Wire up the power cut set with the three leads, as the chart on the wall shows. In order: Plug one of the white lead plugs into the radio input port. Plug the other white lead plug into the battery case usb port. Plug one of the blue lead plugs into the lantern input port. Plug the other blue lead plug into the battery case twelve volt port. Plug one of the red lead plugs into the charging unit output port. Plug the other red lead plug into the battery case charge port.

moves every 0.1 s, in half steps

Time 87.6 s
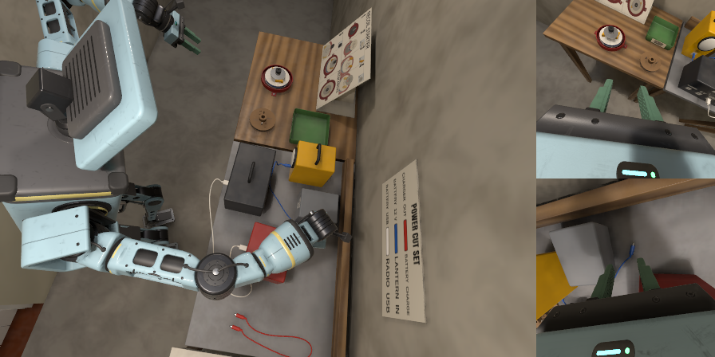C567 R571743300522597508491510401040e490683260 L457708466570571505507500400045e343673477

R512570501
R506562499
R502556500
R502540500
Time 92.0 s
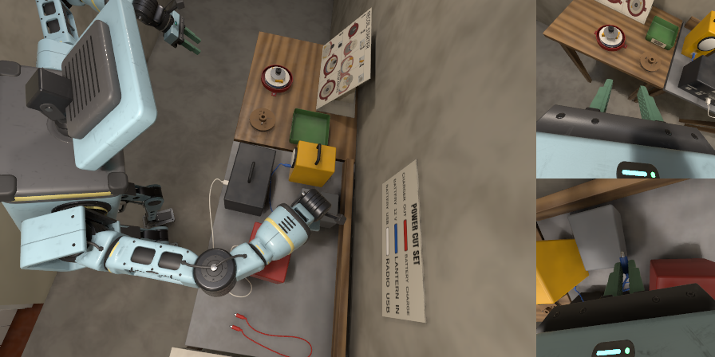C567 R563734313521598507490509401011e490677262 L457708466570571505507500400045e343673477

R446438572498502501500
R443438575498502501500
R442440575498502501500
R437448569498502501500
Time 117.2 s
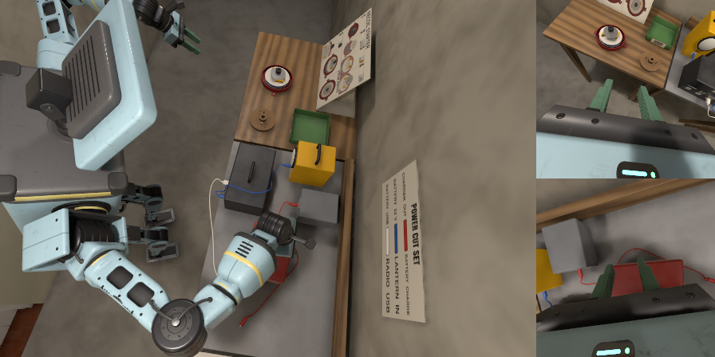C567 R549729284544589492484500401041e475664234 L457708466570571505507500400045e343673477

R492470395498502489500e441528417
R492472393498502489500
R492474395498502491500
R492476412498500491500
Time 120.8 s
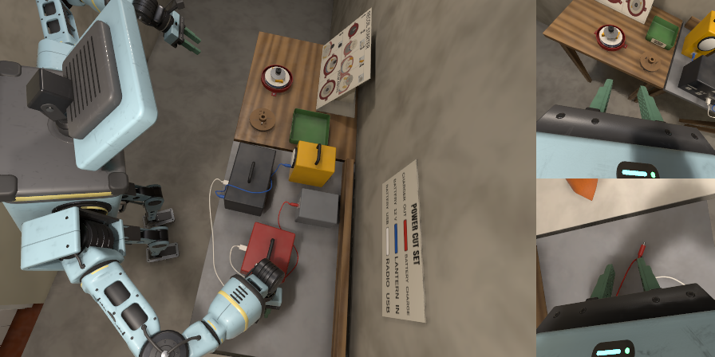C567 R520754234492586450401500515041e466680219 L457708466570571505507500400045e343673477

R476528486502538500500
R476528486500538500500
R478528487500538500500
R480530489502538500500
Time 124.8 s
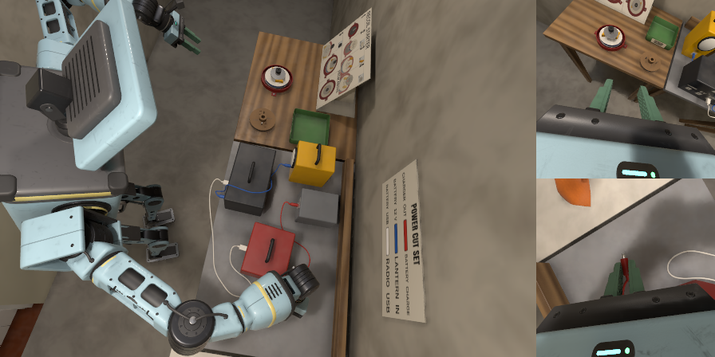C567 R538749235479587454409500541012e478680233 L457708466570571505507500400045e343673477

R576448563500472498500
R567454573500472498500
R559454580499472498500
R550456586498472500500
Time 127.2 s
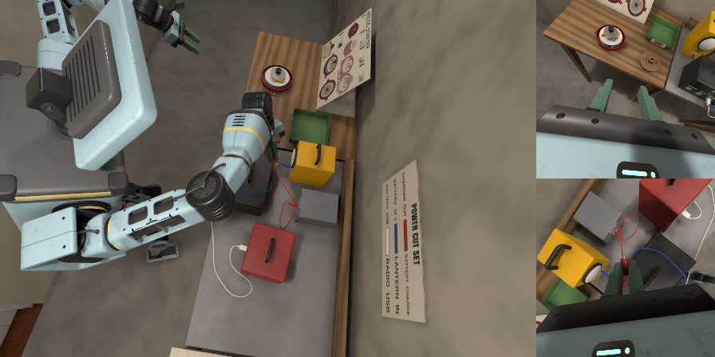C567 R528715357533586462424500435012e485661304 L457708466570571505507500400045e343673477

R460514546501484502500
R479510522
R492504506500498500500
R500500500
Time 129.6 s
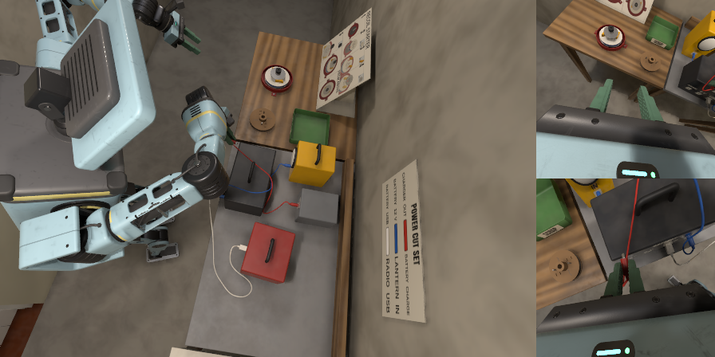C567 R492740384547587484468500405012e480668320 L457708466570571505507500400045e343672477

R454574514500478500500
R468570507500482500500
R482566500500488500500
R495562495
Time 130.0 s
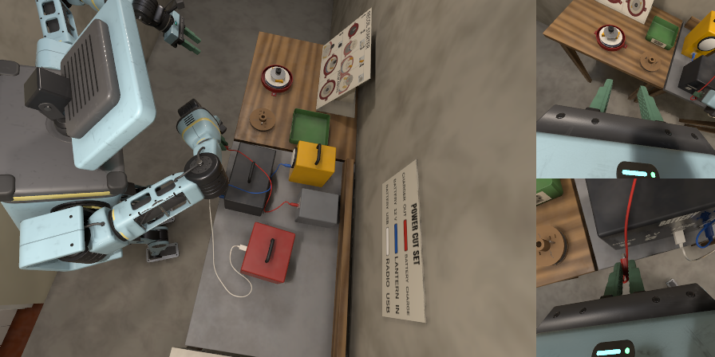C567 R486754385549586489479500402012e480676323 L457708466570571505507500400045e343672477

R502560492
R506558491
R506552491
R504538493
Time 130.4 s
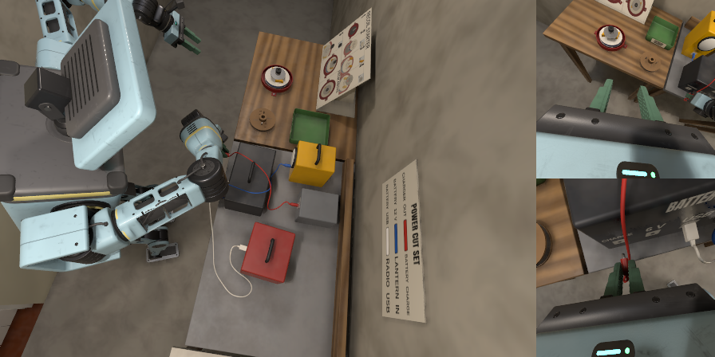C567 R487766383549586489479500402012e480683323 L457708466570571505507500400045e343672477

R501524494
R502510499
hold
hold
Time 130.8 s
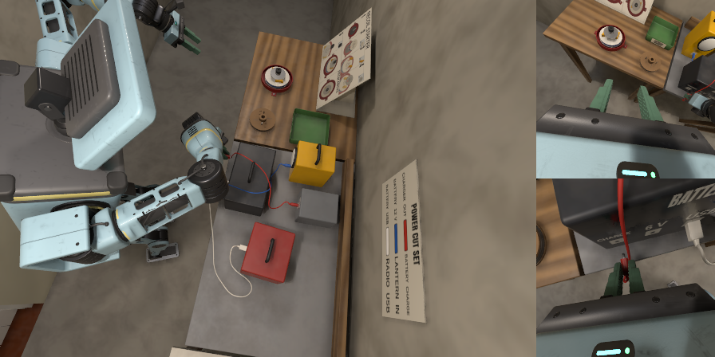C567 R487768383549586489479500402012e480685323 L457708466570571505507500400045e343672477

hold
hold
R506500501
R512500503500498500500
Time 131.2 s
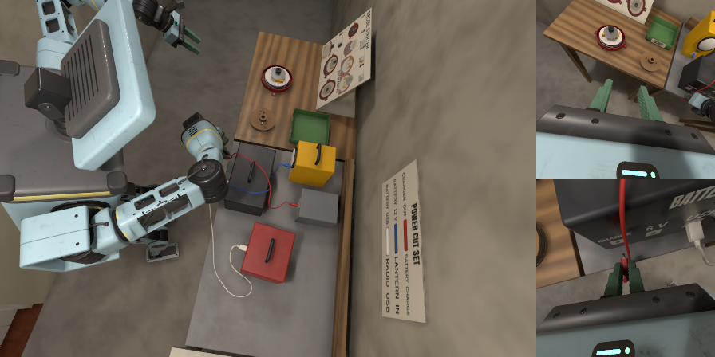C567 R488768383549586489479500402012e480685323 L457708466570571505507500400045e343672477

R516500502
R516500500
R516500500
R515500499
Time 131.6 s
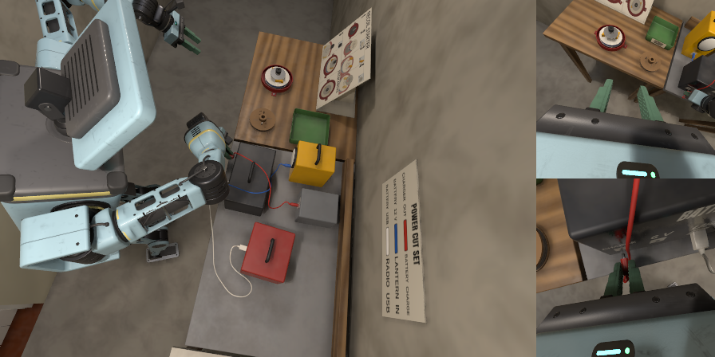C567 R491768383549587490480500402012e481685322 L457708466570571505507500400045e343672477

R513500499
R513500497
R513500497
R513498497500500500500
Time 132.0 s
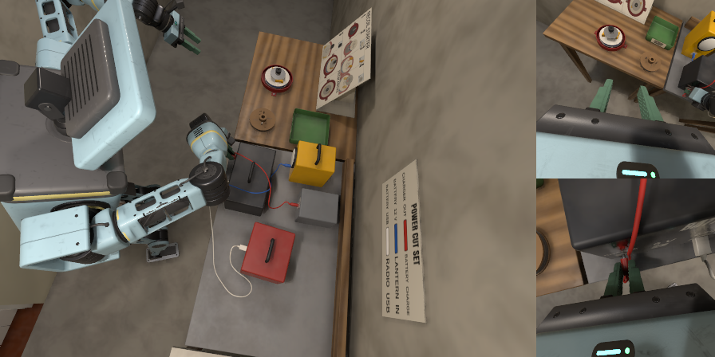C567 R493768383549587490480500402012e481685321 L457708466570571505507500400045e343672477

R515498495500500502500
R519498496e503490495
R522498495500500500500
R524500495
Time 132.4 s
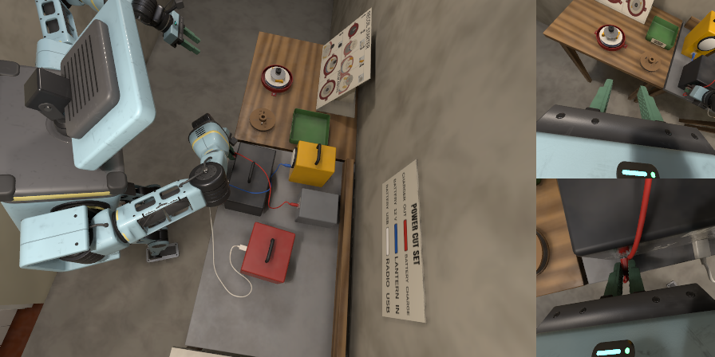C567 R494768383546588491481500402012e482684320 L456708466571571505507500400045e343673477

R524500495
R522500495501502496500
hold
hold
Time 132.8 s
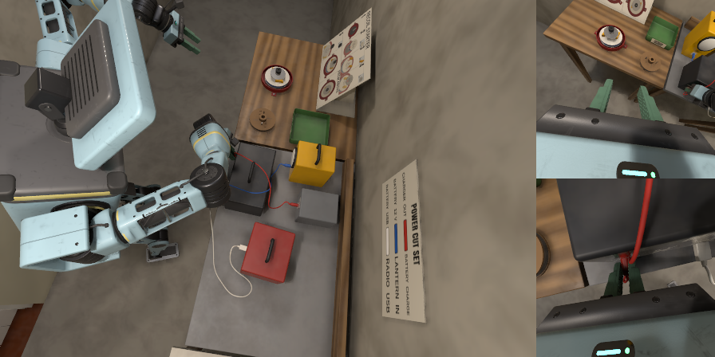C567 R495768383546588491480500402012e482684320 L456708466571571505507500400045e343673477

R509500498500500498500
R502500499500500500500
R498500500
R496500501
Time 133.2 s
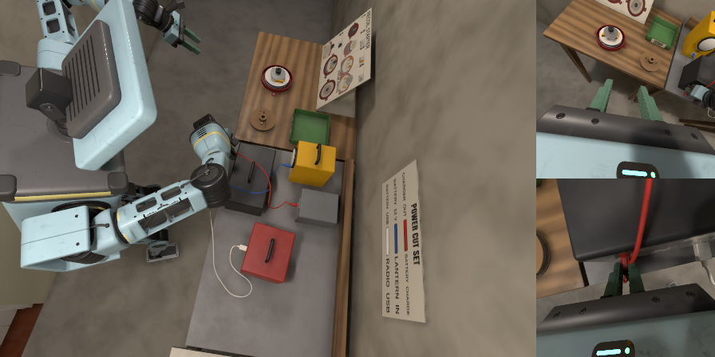C567 R495768383546588491480500402012e482684319 L457708466570571505507500400045e343673477

hold
hold
R496500501500500502514
hold
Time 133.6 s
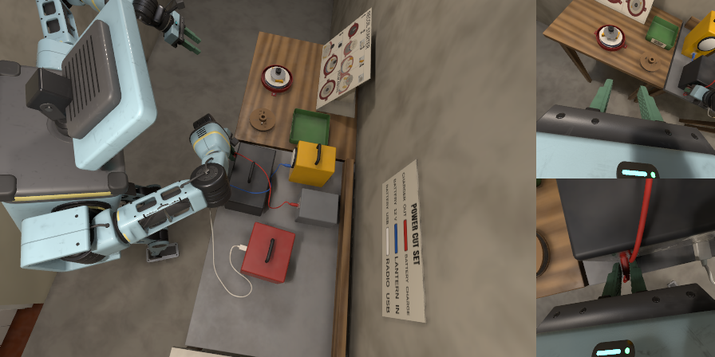C567 R495768383546588491480500402016e482684320 L457708466570571505507500400045e343673477

hold
hold
hold
hold
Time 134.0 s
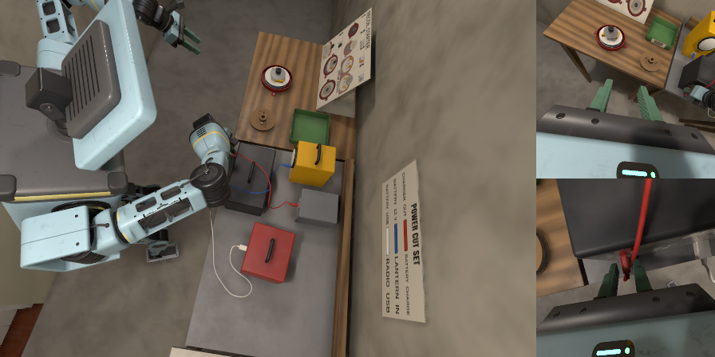C567 R495768383545589491480500402026e482685320 L457708466570571505507500400045e343673477

R494488501
R485472503
R474450504
R466434504
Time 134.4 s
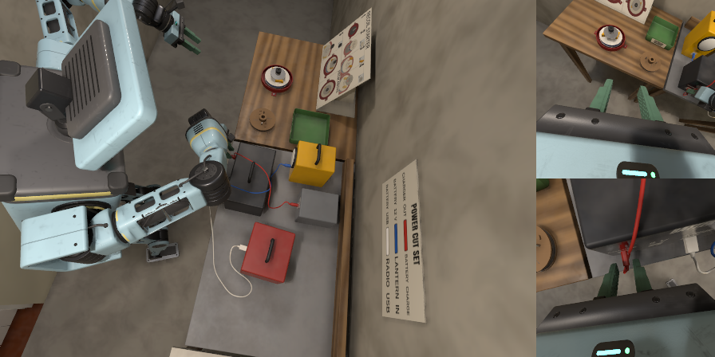C567 R491760383545589491480500402026e482681320 L457708466570571505507500400045e343673477

R461420507
R459414507
R461416507
R466422506
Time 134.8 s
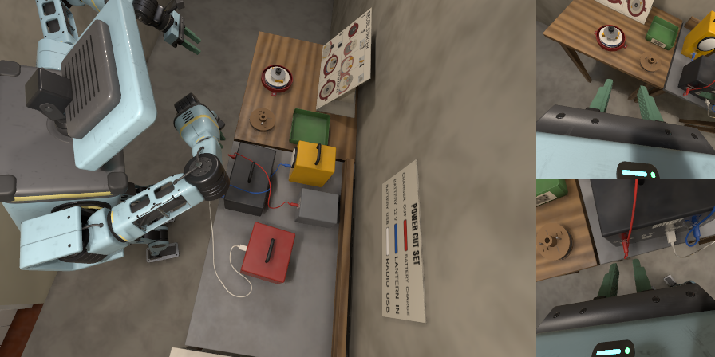C567 R482742385546589491480500402026e481671320 L457708466571571505507500400045e343673477

R476442505
R485464503
R492486500
R498496501
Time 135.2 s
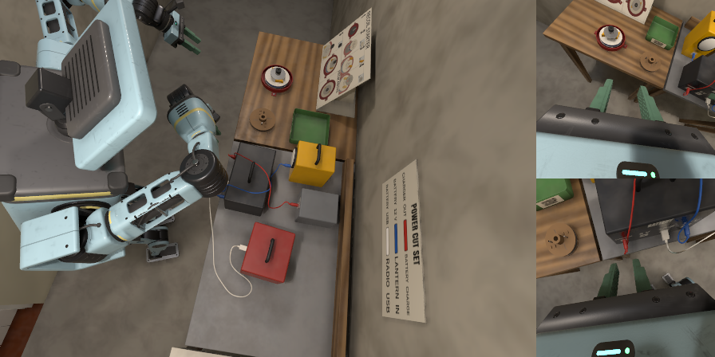C567 R479736385545589491480500402026e479666320 L457708466570571505507500400045e343673477

hold
hold
hold
hold
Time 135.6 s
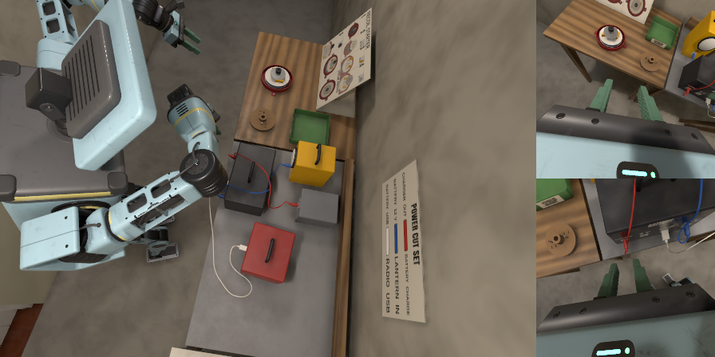C567 R480736386545589491480500402026e479666320 L457708466570571505507500400045e343673477

hold
hold
hold
hold
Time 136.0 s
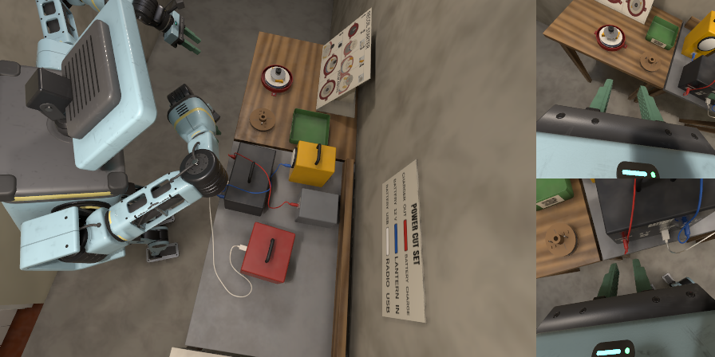C567 R480736386545589491480500402026e479666320 L457708466570571505507500400045e343673477

hold
hold
hold
hold
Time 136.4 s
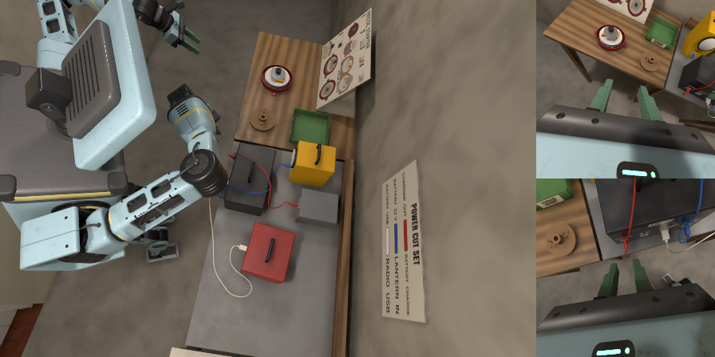C567 R480736386545589491480500402026e479666320 L457708466570571505507500400045e343673477

hold
hold
hold
hold
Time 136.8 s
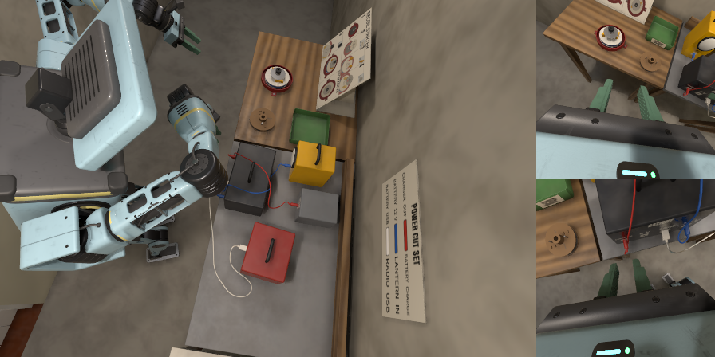C567 R480736386545589491480500402026e479666320 L457708466570571505507500400045e343673477

done
